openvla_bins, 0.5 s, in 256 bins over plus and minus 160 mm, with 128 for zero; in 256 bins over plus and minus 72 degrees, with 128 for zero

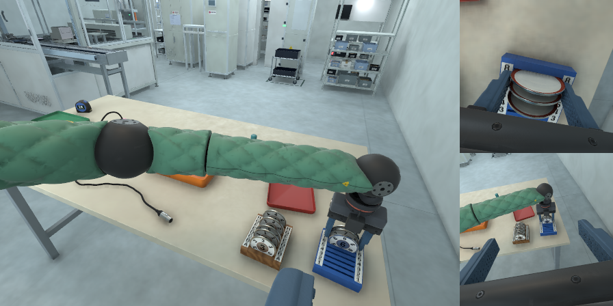R 70 57 38, 40 -7 92, 91 18 -38, 110. L 291 216 584, -1 82 57, 88 28 -39, 68. Camera 1333, 2 -84 -54

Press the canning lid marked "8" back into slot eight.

128 128 128 128 128 128 255 128 126 127 128 128 128 144
